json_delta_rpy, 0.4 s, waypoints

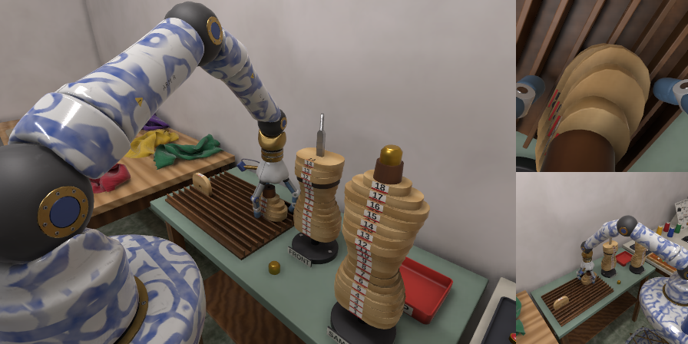R 584 189 801, 0 1 -100, 100 1 0, 98, tips 0 -60 147, 48 27 147, -48 27 146. Base. Camera 59 -337 1275, 60 67 -44, 73 -68 -4

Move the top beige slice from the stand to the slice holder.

{"arm": {"position": {"x": -4.9, "y": -14.2, "z": 149.4}, "rotation": {"roll": -2.0, "pitch": -2.8, "yaw": -16.7}, "grip": 0.67, "thumb": {"thumb_x": 0.0, "thumb_y": 3.6, "thumb_z": 0.0}, "index": {"index_x": 0.5, "index_y": 0.9, "index_z": -0.1}, "middle": {"middle_x": -0.5, "middle_y": 0.9, "middle_z": -0.1}}, "base": {"forward": 0.1, "left": 0.0, "turn_left": 0.0}}
